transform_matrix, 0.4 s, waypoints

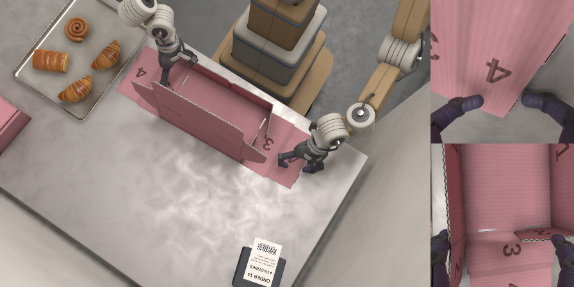R 428 -128 75, 14 25 -96, 99 -6 13, 126, tips 0 -75 146, 0 75 146. L 475 295 8, 38 -9 -92, -37 90 -24, 44, tips 0 31 130, 0 -30 130. Base. Camera 780 220 1360, -18 -12 -98, -53 85 -1
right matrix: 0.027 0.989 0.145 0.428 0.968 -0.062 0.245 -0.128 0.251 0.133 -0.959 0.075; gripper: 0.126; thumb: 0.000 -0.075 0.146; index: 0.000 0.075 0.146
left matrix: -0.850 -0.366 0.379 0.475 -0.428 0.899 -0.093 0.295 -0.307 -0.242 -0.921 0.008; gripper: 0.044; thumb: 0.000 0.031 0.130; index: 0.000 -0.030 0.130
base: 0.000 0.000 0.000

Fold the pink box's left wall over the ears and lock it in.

right matrix: 0.034 0.994 0.101 0.424 0.968 -0.058 0.245 -0.129 0.249 0.089 -0.964 0.067; gripper: 0.119; thumb: 0.000 -0.074 0.146; index: 0.000 0.053 0.153
left matrix: -0.857 -0.358 0.370 0.475 -0.422 0.900 -0.106 0.285 -0.295 -0.247 -0.923 0.023
base: -0.001 0.001 0.000
